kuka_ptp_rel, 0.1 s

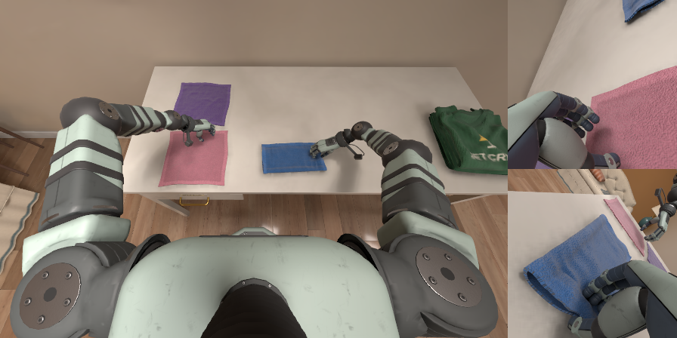R joints 72 32 22 35 -42 -58 -93, 503 -293 815, 0 8 -100, -4 100 8, 26, tips 13 20 104, 17 58 105, 3 58 105, -11 57 102. L joints 92 23 17 65 -17 -16 -68, 584 211 849, -1 1 -100, -64 77 1, 41, tips 13 -13 104, 18 -66 105, 3 -66 105, -10 -66 102. Torso joints 836. Base. Head 0 66. Camera 114 0 1546, 41 0 -91, 0 -100 0

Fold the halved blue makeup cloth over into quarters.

R: PTP_REL {A1 0.45, A2 -0.17, A3 -0.72, A4 0.70, A5 -0.27, A6 0.68, A7 0.28}
R: GRIP(18.1)
R: SET_middle({middle_x 0.0, middle_y -1.1, middle_z -0.7})
R: SET_ring({ring_x 0.0, ring_y -1.4, ring_z 0.0})
